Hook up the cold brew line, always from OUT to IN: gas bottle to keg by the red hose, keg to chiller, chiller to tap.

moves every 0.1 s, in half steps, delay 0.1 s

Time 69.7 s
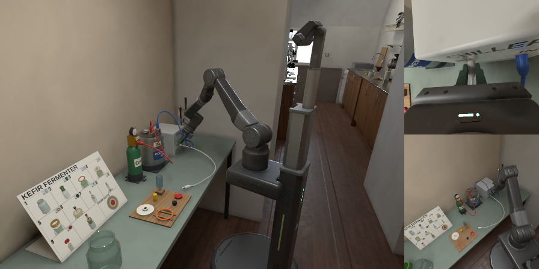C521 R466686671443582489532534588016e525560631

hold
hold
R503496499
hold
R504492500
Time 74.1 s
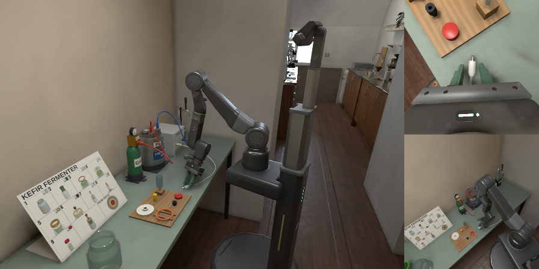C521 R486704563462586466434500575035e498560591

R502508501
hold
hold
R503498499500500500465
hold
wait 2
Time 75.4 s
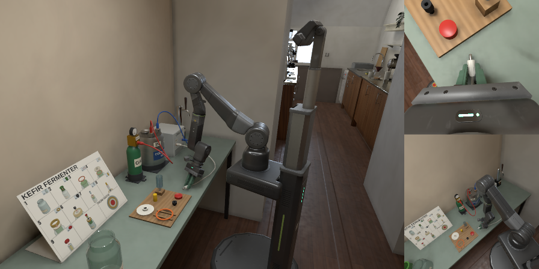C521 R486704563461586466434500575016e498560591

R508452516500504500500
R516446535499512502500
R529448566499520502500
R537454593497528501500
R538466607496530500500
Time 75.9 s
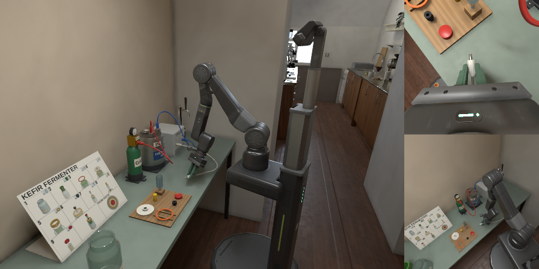C521 R492691577456585471446501584016e514546598

R539478609494530500500
R538488611494528500500
R535492612496526498500
R533496613497524497500
R530498615498524495500
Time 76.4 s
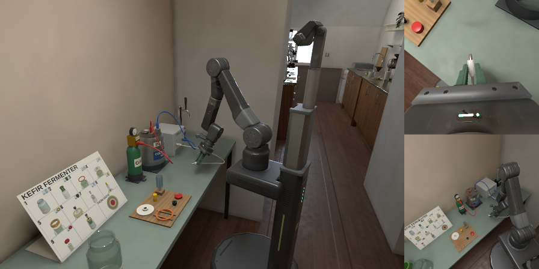C521 R502687608450584478469506595016e531543616

R529502616499522493500
R525504617501520492500
R522508618502518490500
R520510619503518488500
R515510619505518487500
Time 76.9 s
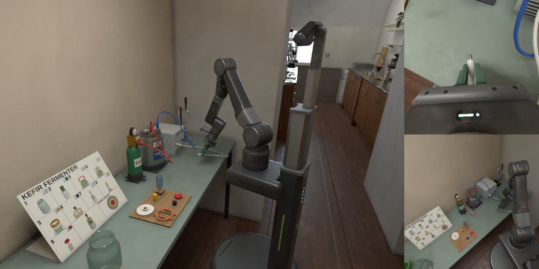C521 R509688640454588487488508599016e540545626

R513510618508520486500
R509510619508520486500
R504510621508520486500
R501512622510522487500
R497512620513524490500
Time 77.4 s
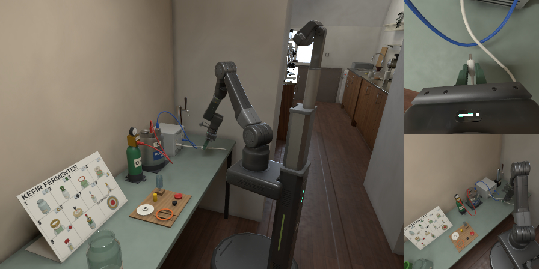C521 R511691674464593500508503600016e540552634

R491510620515524491500
R484510621516524494500
R476510620519522497500
R469508619519518501500
R462504616519514506500
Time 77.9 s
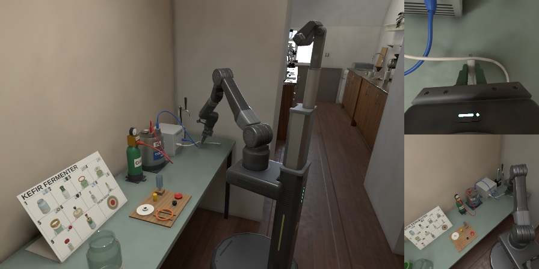C521 R507694707470593520528488595016e537563643

R455504613520510509500
R443502604520504509500
R436500590518500510500
R434498570516498509500
R439498548510498506500
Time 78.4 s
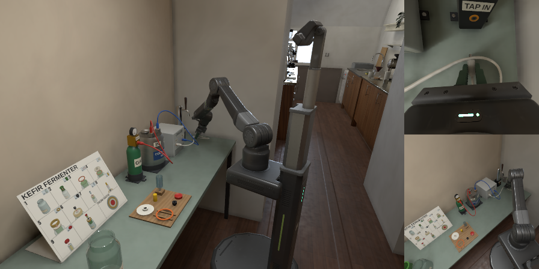C521 R493695734465587535533476591016e532578650

R449498528
R459498515504500502500
R469498507
R479498504
R488498502
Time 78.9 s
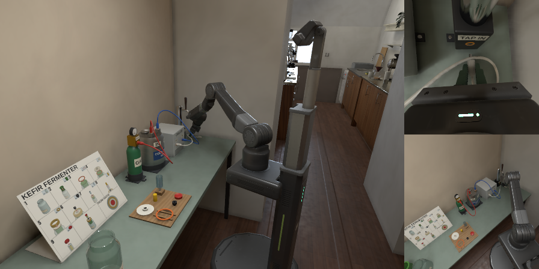C521 R483695739463585538533474591016e528584650

hold
hold
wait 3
R500496496
hold
hold
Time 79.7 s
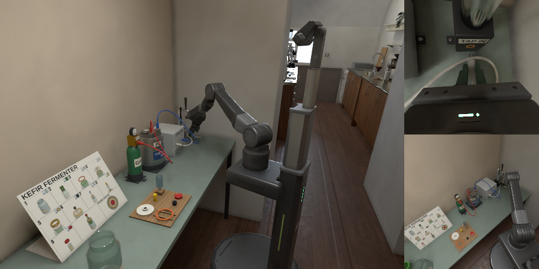C521 R483695739463585538533474591016e527584650

hold
R519498491
R538498481498498499500
R556494465488488497500
R564494446478478495500
R561492437476466496500
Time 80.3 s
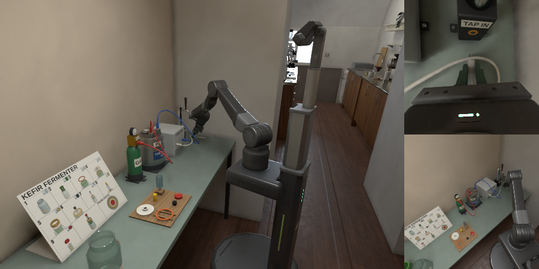C521 R494695732462588528525481595016e534578651

R553490431474458500500
R547488429477454503500
R545488428480452507500
R544488425486450507500
R546488422491450507500
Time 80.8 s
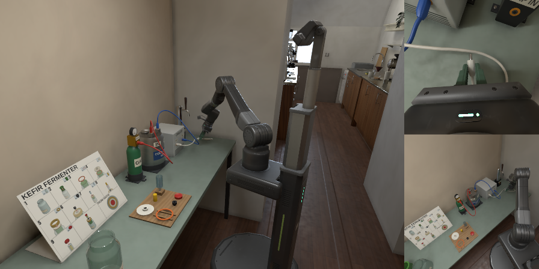C521 R507692714455589493483499599016e545572653

R546492417495450502500
R542494416500450500500
R538496414504454495500
R534496414505462493500
R521498424503474493500
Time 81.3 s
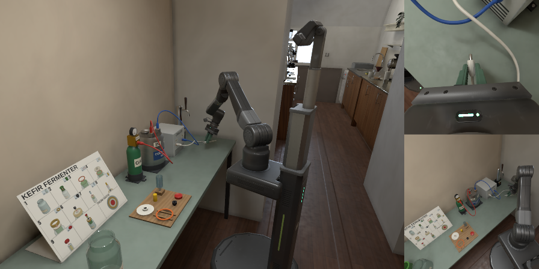C521 R518691691463590476444499583016e547564648

R512498440
R507498468501496498500
R503498488
hold
hold
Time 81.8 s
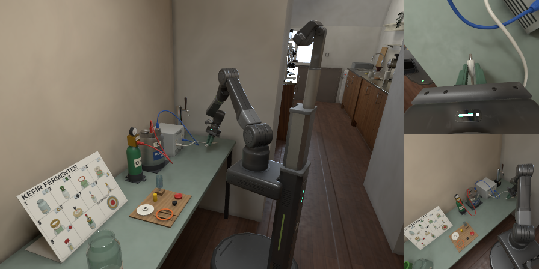C521 R519691684466591474439500579016e546561646

R503474503
R504448512504500502500
R504424528509502504500
R503410540515506506500
R500400556516512509500
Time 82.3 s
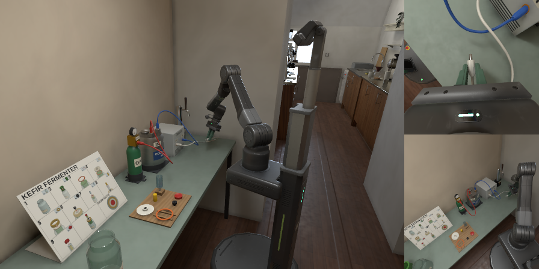C521 R520676690463591481441493580016e550552640

R498400566514520512500
R490408576512530514500
R483416582507538514500
R473432584505538513500
R466454581504536510500
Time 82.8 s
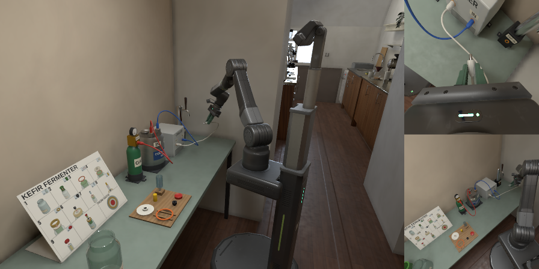C521 R516653711451587501467480592016e556546635

R455488572501532507500
R448520561498530504500
R443554548497534501500
R443578539496538498500
R448594530497542497500
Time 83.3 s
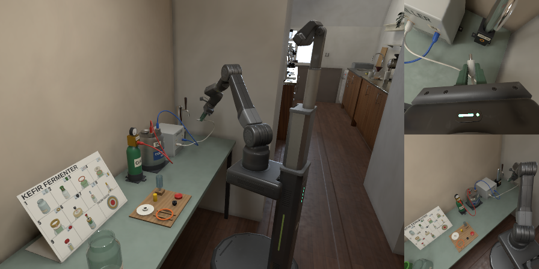C521 R502661728451586515499482598016e547557643

R455602525502542496500
R458604522506538496500
R463600521508534497500
R467588521507524499500
R472572521504514500500
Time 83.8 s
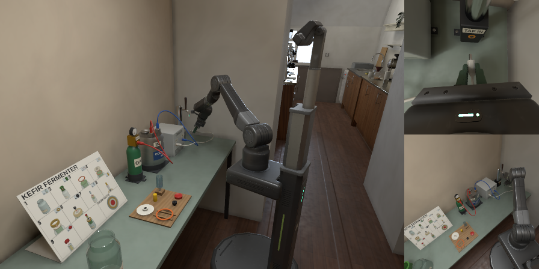C521 R491688735461586532530479593016e533575649

R471546516503506499500
R471520512
R473504508
R481500505
R488498502
